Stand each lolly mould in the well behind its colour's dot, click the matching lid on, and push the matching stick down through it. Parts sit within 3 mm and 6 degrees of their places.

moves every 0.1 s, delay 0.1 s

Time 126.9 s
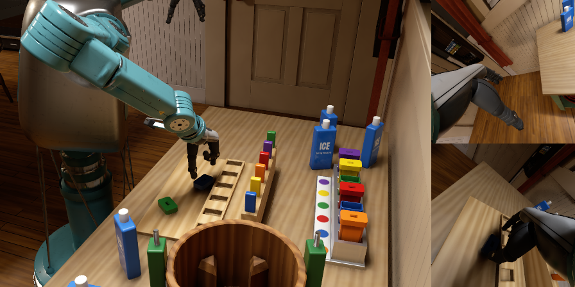C529 R494639477500600501559499581040t515509624i515584625m506544574e436545427 L475579619500600500405500470096t515512623i521394624m504394625e438560678

R501524499
R500518500500500500500
R500510500
hold
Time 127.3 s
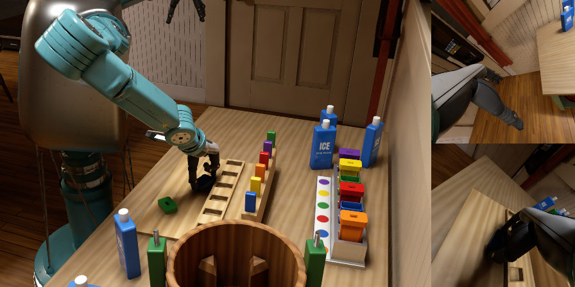C529 R494648476500600500559500580040t515509624i515584625m506544574e442549426 L475579620500600500405500470096t515512623i521394624m504394625e438560678

hold
hold
Rt500505500i500494500
hold
hold
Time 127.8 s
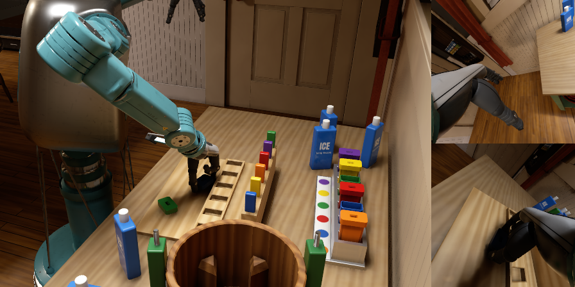C529 R494649476500600500559500580039t515509624i515583625m506544574e442549426 L475579619500600500405500470096t515512623i521394624m504394625e438560678

Rt500504500i500495500
Ri500495500
Rt500503500
Rt500503500
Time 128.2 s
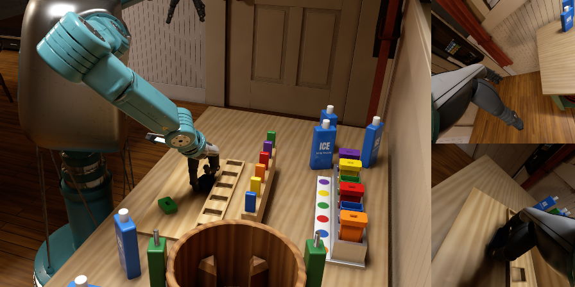C529 R494649476500600500559500581031t515514624i515576625m506544574e442549426 L475579619500600500405500470096t515512623i521394624m504394625e438560678

Rt500512498i501489498m500500498
Rt501521496i502480495m500500497
Rt501523496i502478495m500500497
R500494500t502524495i503476494m500500497
R501483499m500500497
R506472496500503500500m500500497
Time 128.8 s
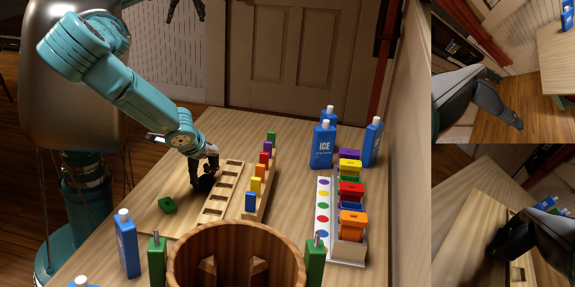C529 R494648476500600500559500581028t515516624i515574625m506544571e442549426 L475579619500600500405500470096t515512623i521394624m504394625e438560678

R514463492500506500500m500500497
R523460486500510500500
R529461482500512500500t502524495m500500497
R533465479500514500500
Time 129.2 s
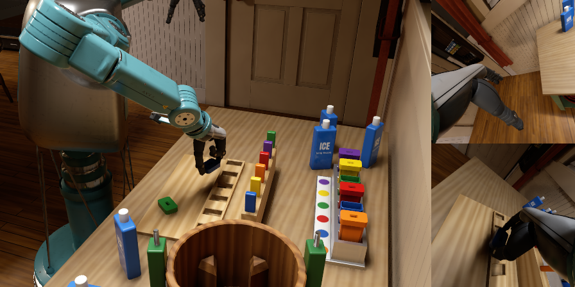C529 R500634473500600500566500575028t515516624i516574625m506544567e434543428 L474579620500600500405500470096t515512623i521394624m504394625e438560678

R536469477501515500500i502477494m500500497
R538472476501516500500e511491504
R539475476500517500500e516489505
R540478476499517500500m500501498
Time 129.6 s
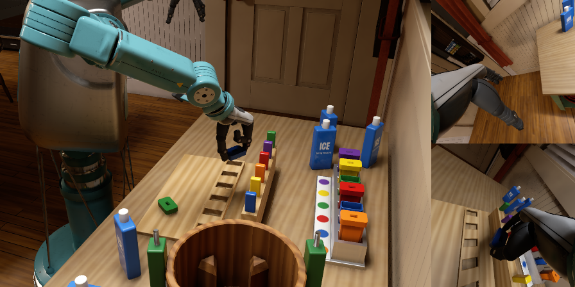C529 R515620463500600501581500559028t515516624i516574625m506544564e436539429 L474579619500600500405500470096t515512623i521394624m504394625e438560678

R540480475500517499500
R541482474500518499500
R541485473500518499500
R541489474499518499500
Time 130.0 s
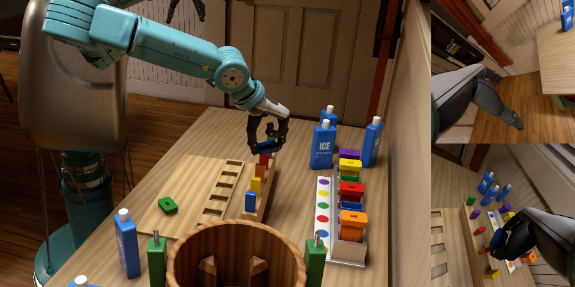C529 R532611452500600501593500536028t515516624i516574625m506545562e445538430 L474579619500600500405500470096t515512623i521394624m504394625e439560678

R541492474499518499500e530502506
R541495474499517499500e532504507
R541498474500517499500e534508508
R541503475500517499500
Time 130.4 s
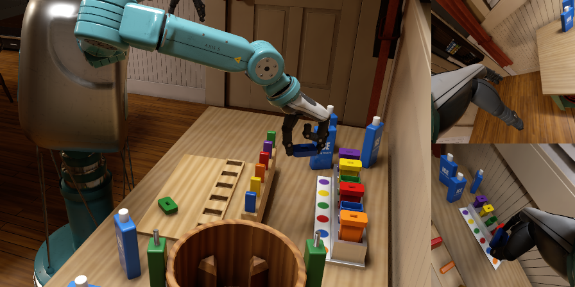C529 R550607441500600500599500511028t515516624i516574625m506545562e457539433 L475579619500600500405500470096t515512623i521394624m504394625e438560678

R539508476499516500500e535515511
R535512477499515500500e536514514
R530520480499513499500e533512516
R524525486499510499500
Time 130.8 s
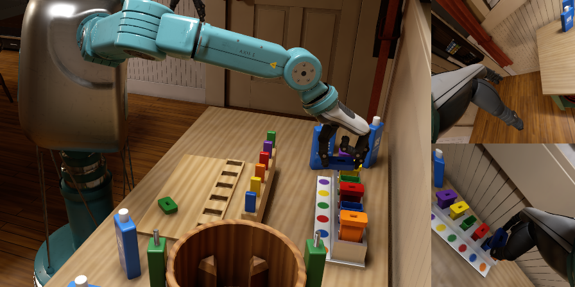C529 R566609431499600501599501486028t515516624i516574625m506545562e472545437 L475579619500600500405500470096t515512623i521394624m504394625e438560678

R514522492499506499500
R505516497
R502509499
R500505500
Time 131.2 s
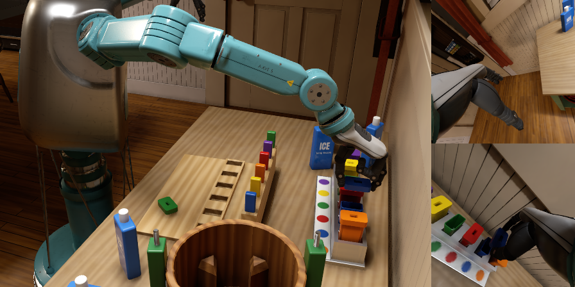C529 R573618427500600501597500476028t515516624i516574625m506545562e481549442 L475579619500600500405500470096t515512623i521394624m504394625e438560678

hold
hold
hold
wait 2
R499511500
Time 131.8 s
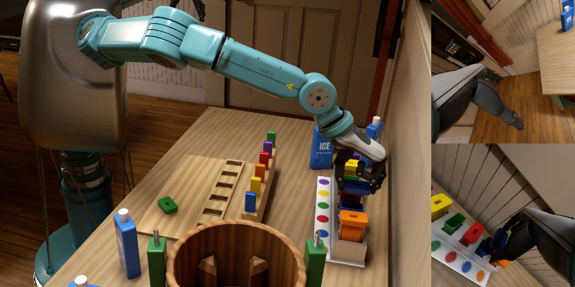C529 R573619427500600500597500477028t515516624i516574625m506545562e481550442 L475579619500600500405500470096t515512623i521394624m504394625e438560678

R498520501500501500500
R498521500
R499516500
R500512500
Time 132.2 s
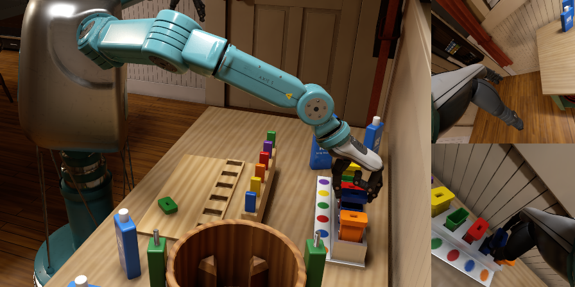C529 R572626427500600500597500476028t515516624i516574625m506545562e482552442 L475579619500600500405500470096t515512623i521394624m504394625e438560678

R500509500t503524495
R501509500
R500510500
R499510500
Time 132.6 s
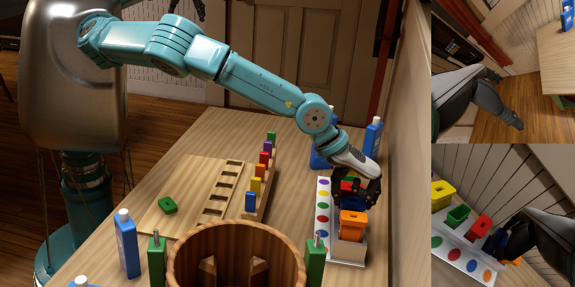C529 R573629427501600500597499476028t516516624i516574625m506545562e483554443 L474579620500600500405500470096t515512623i521394624m504394625e438560678

hold
hold
R499501499
R499494499
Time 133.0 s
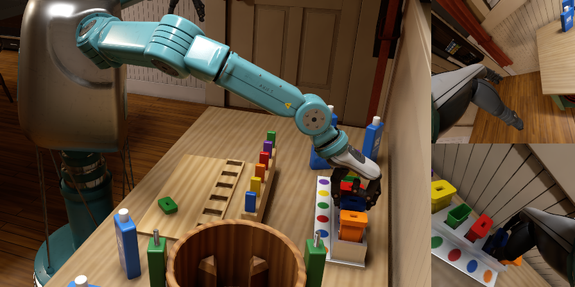C529 R573630427501600500597499476028t516516624i515574625m506545562e483554443 L474579620500600500405500470096t515512623i521394624m504394625e438560678

R500487500
R500483500
R500489500
R500497500
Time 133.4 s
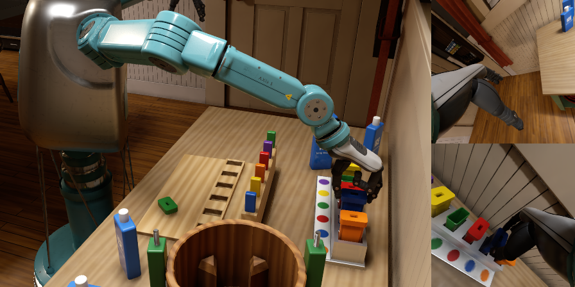C529 R572625427500600500597500476028t516516624i516574625m506545562e482552442 L474579620500600500405500470096t515512623i521394624m504394625e438560678

hold
hold
R500495500
R500490500
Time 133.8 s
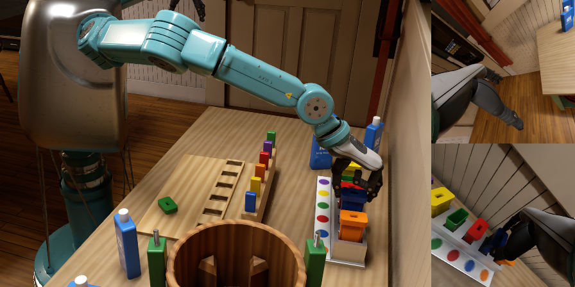C529 R572624427500600500597500476028t516516624i516574625m506545562e482551442 L474579619500600500405500470096t515512623i521394624m504394625e438560678

R500488500
R500490500
R500494500
hold
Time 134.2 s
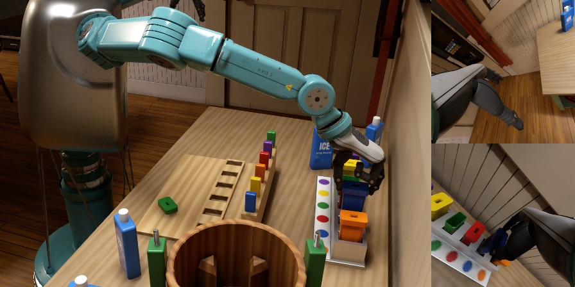C529 R572620427500600500597500476028t516516624i516574625m506545562e481550441 L475579619500600500405500470096t515512623i521394624m504394625e438560678

hold
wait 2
R500508500
R500516500
R500520500
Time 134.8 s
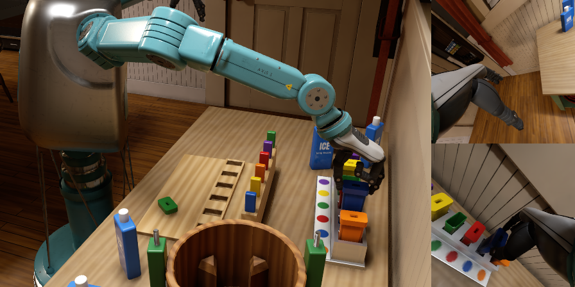C529 R572621427500600500597500476028t516516624i516574625m506545562e481550442 L474579620500600500405500470096t515512623i521394624m504394625e438560678

R500519500
R500515500
R500511499
hold
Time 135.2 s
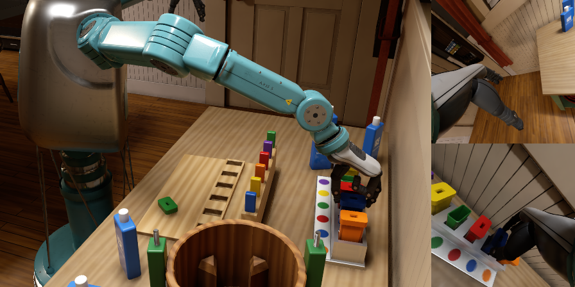C529 R572629427500600500597500476028t516516624i516574625m506545562e483553442 L475579619500600500405500470096t515512623i521394624m504394625e438560678

hold
R500502500
hold
Rt501519497i502483497
R500501500t500506499i500494499
R500500500t500499500i500501500
Rt500499500i500501500
R500498500t500498500i500501500
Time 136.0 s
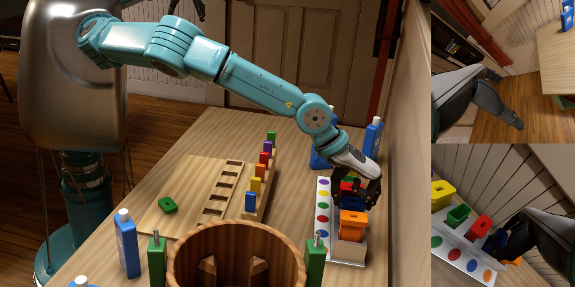C529 R573629427500600500597500476030t516515624i515575625m506545562e483554442 L474579620500600500405500470096t515512623i521394624m504394625e438560678

R500488500t500498500i500502500
R498477500500499500500t500495500i500506500m500499502e494488498
R490470502500494500500t500495500i500508500m500499506
R482469504500488500500t499497500i500506500
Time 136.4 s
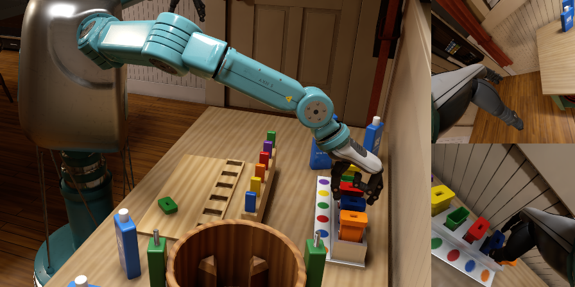C529 R572625427500600500597500476034t516512624i515578625m506545563e481551442 L475579619500600500405500470096t515512623i521394624m504394625e438560678

R475476505500483500500m500500506
R473484506500481500500m500500506e468509479
R474490507500482500500m500500505
R475494507500483501500m500500504
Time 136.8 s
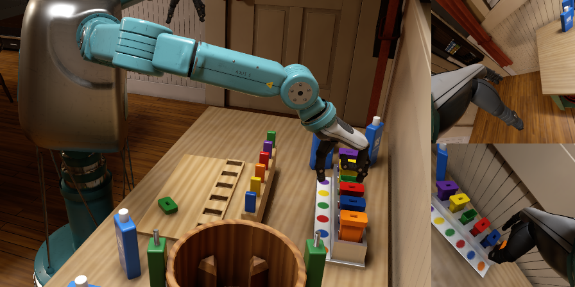C529 R563614429501600500600499498040t515509624i515584625m506544570e468552433 L474579619500600500405500470096t515512623i521394624m504394625e438560678

R475496507500482501500
R473497507500481501500
R472498507500481501500
R472500506500481501500
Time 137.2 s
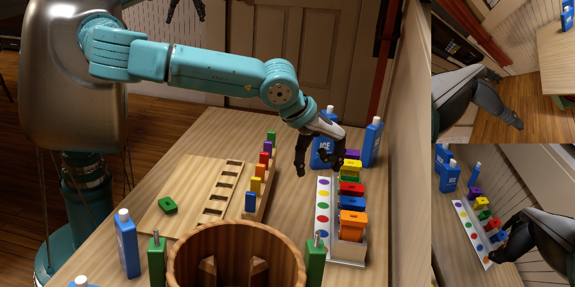C529 R552612432501600500597499525040t515509624i515584625m506544574e459552429 L475579619500600500405500470096t515512623i521394624m504394625e439560678

R473501506500481501500
R473501506500481501500
R472502506500481500500
R472503507500481500500
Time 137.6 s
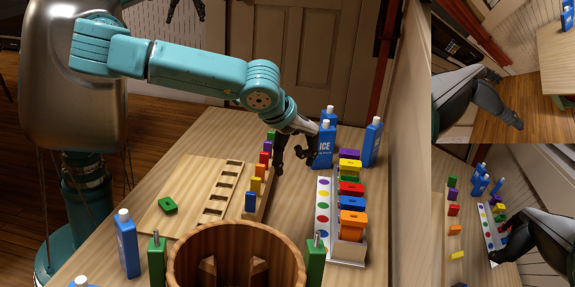C529 R541612435501600500586500551040t515509624i515584625m506544574e451550427 L475579619500600500405500470096t515512623i521394624m504394625e439560678

R473504507500482501500
R473504507500481501500
R473504506500481501500
R473505506501481501500
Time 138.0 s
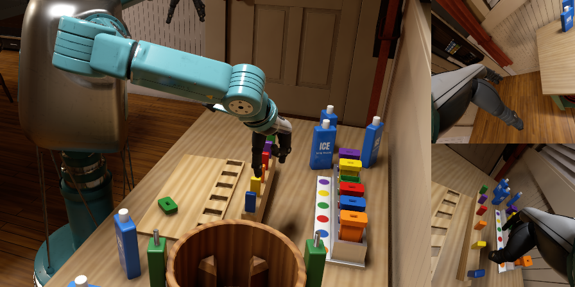C529 R529613438501600500569500573040t515509624i515584625m506544574e445549426 L475579620500600500405500470096t515512623i521394624m504394625e439560678

R473506506500481501500
R473506507500481501500
R473506507500482501500
R473507507500482500500e493496500
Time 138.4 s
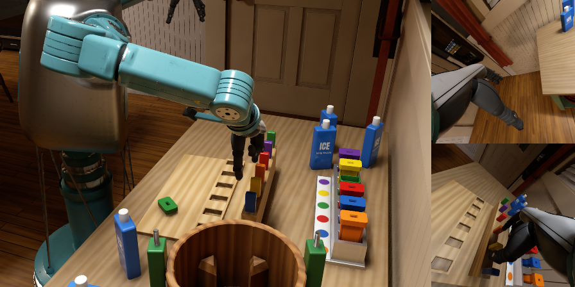C529 R517615441500600500546500589040t515509624i515584625m506544574e441549426 L475579619500600500405500470096t515512623i521394624m504394625e439560678

R474507506500481500500e494495501
R473508507500481501500
R473508507500481501500
R473508506500481500500
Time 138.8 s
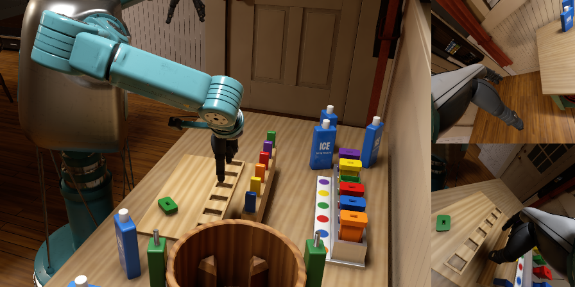C529 R505619443500600500519500598040t515509624i515584625m506544574e438547426 L474579620500600500405500470096t515512623i521394624m504394625e439560678

R473509506500481500500
R473509507500481501500
R473510507500481501500
R473511507500482501500
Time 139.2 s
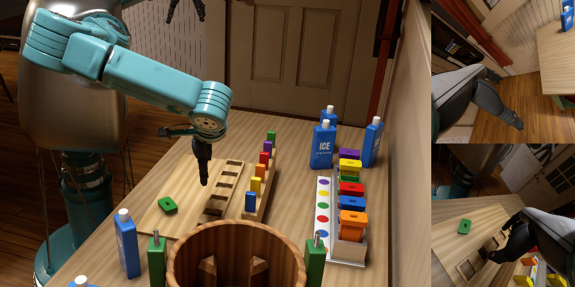C529 R494622446501600500491500600040t515509624i515584625m506544574e435547426 L475579619500600500405500470096t515512623i521394624m504394625e439560678

R474513506500482500500
R473515506500481500500
R474519507500482500500
R476524506500483501500
